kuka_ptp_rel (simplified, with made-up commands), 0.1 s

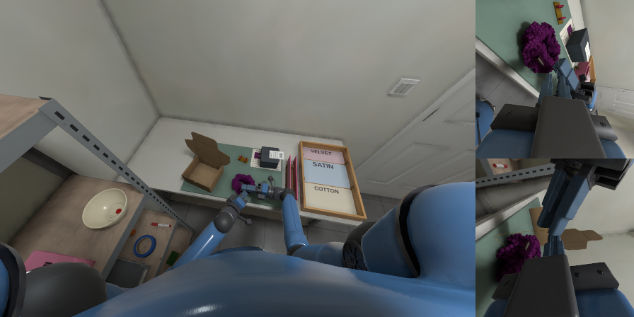R joints 15 -3 73 88 -83 158, 452 -84 121, 35 93 -7, -2 8 100, 0. L joints -46 -15 105 -18 -34 84, 412 -76 122, 69 -47 -55, 14 -66 74, 13. Torso joints 740. Base. Head -7 55. Camera 102 -9 896, 57 -7 -82, -12 -99 0

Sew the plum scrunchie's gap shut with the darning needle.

L: GRIP(2.7)
